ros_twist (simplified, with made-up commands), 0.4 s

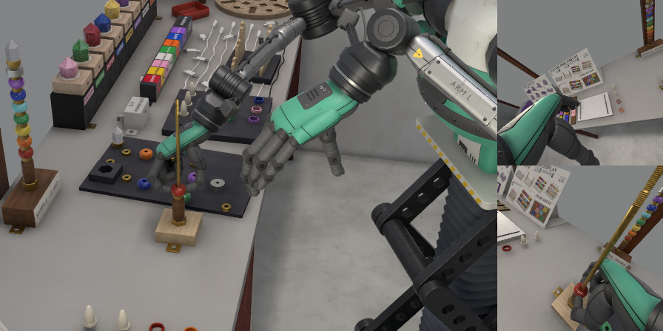R 525 -126 889, 3 34 -94, 100 -6 1, 12, tips 16 28 107, 18 64 108, 6 45 63, -10 43 56, -22 41 51. L 432 250 1174, 0 0 -100, -100 0 0, 96, tips 15 12 123, 21 -106 124, 4 -106 125, -13 -107 122, -28 -104 102. Base. Camera 712 1075 1751, -21 -81 -55, -97 23 4

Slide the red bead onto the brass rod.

right_twist: {linear: {x: -0.002, y: -0.043, z: 0.004}, angular: {x: 0.00, y: 0.00, z: 0.00}}
right_gripper: {position: 0.016}
right_thumb: {thumb_x: 0.000, thumb_y: -0.012, thumb_z: 0.002}
right_index: {index_x: -0.001, index_y: 0.015, index_z: 0.004}
right_middle: {middle_x: 0.000, middle_y: 0.000, middle_z: 0.000}
right_ring: {ring_x: 0.000, ring_y: 0.000, ring_z: 0.000}
right_little: {little_x: 0.000, little_y: 0.000, little_z: 0.000}
left_twist: {linear: {x: 0.000, y: 0.000, z: 0.000}, angular: {x: 0.00, y: 0.00, z: 0.00}}
left_gripper: {position: 0.096}
left_thumb: {thumb_x: 0.000, thumb_y: 0.000, thumb_z: 0.000}
left_index: {index_x: 0.000, index_y: 0.000, index_z: 0.000}
left_middle: {middle_x: 0.000, middle_y: 0.000, middle_z: 0.000}
left_ring: {ring_x: 0.000, ring_y: 0.000, ring_z: 0.000}
left_little: {little_x: 0.000, little_y: 0.000, little_z: 0.000}
cmd_vel: {linear: {x: 0.000, y: 0.000}, angular: {z: 0.000}}
